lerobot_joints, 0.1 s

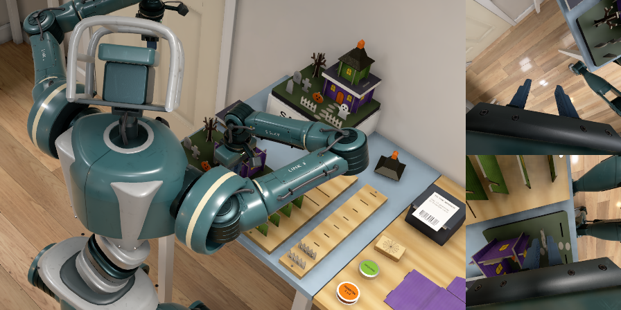R joints 105 29 -110 122 -86 72 9, 340 -74 56, 0 0 -100, -99 15 0, 16. L joints 96 57 -77 94 95 -108 -16, 470 314 198, -1 -1 -100, -82 -57 1, 48. Torso joints 328. Base. Camera -681 -666 1320, 61 36 -71, 58 -81 9
{"right_j1.pos": 104.6, "right_j2.pos": 28.8, "right_j3.pos": -109.8, "right_j4.pos": 122.3, "right_j5.pos": -85.6, "right_j6.pos": 72.4, "right_j7.pos": 9.2, "right_grip.pos": 14, "left_j1.pos": 95.9, "left_j2.pos": 56.5, "left_j3.pos": -76.5, "left_j4.pos": 93.9, "left_j5.pos": 95.2, "left_j6.pos": -108.1, "left_j7.pos": -16.4, "left_grip.pos": 43, "t1.pos": 327.6, "forward.pos": 0.0, "left.pos": 0.0, "turn_left.pos": 0.0}

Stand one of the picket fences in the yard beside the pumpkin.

{"right_j1.pos": 108.5, "right_j2.pos": 31.6, "right_j3.pos": -106.2, "right_j4.pos": 123.7, "right_j5.pos": -79.9, "right_j6.pos": 76.1, "right_j7.pos": 7.1, "right_grip.pos": 14, "left_j1.pos": 95.9, "left_j2.pos": 56.5, "left_j3.pos": -76.5, "left_j4.pos": 93.9, "left_j5.pos": 95.2, "left_j6.pos": -108.1, "left_j7.pos": -16.4, "left_grip.pos": 43, "t1.pos": 327.6, "forward.pos": -0.1, "left.pos": 0.1, "turn_left.pos": 0.0}
